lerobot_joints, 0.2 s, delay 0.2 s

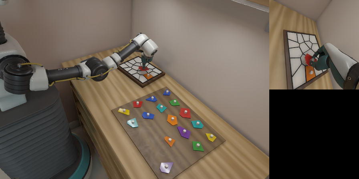R joints 77 2 41 29 -87 -48, 726 -165 83, -1 0 -100, 63 78 -1, 2, tips 16 35 125, 16 60 126, 7 44 68, -10 41 61, -22 40 55. Torso joints 233. Base. Camera 42 -864 772, 48 55 -68, 78 -63 4
{"j1.pos": 77.4, "j2.pos": 1.7, "j3.pos": 41.0, "j4.pos": 29.0, "j5.pos": -86.6, "j6.pos": -48.2, "grip.pos": 2, "thumb_x.pos": 16.4, "thumb_y.pos": 35.4, "thumb_z.pos": 124.6, "index_x.pos": 15.9, "index_y.pos": 60.1, "index_z.pos": 125.7, "middle_x.pos": 6.6, "middle_y.pos": 44.1, "middle_z.pos": 68.2, "ring_x.pos": -9.8, "ring_y.pos": 40.9, "ring_z.pos": 60.9, "little_x.pos": -21.8, "little_y.pos": 40.4, "little_z.pos": 54.6, "t1.pos": 233.4, "forward.pos": 0.0, "left.pos": 0.0, "turn_left.pos": 0.0}

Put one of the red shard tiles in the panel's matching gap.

{"j1.pos": 78.4, "j2.pos": 1.1, "j3.pos": 36.6, "j4.pos": 30.0, "j5.pos": -84.3, "j6.pos": -51.8, "grip.pos": 0, "thumb_x.pos": 15.4, "thumb_y.pos": 39.4, "thumb_z.pos": 123.6, "index_x.pos": 16.5, "index_y.pos": 55.2, "index_z.pos": 124.4, "middle_x.pos": 6.5, "middle_y.pos": 44.0, "middle_z.pos": 68.8, "ring_x.pos": -9.9, "ring_y.pos": 41.0, "ring_z.pos": 61.5, "little_x.pos": -21.6, "little_y.pos": 40.5, "little_z.pos": 54.5, "t1.pos": 233.4, "forward.pos": -0.1, "left.pos": -0.1, "turn_left.pos": 0.0}
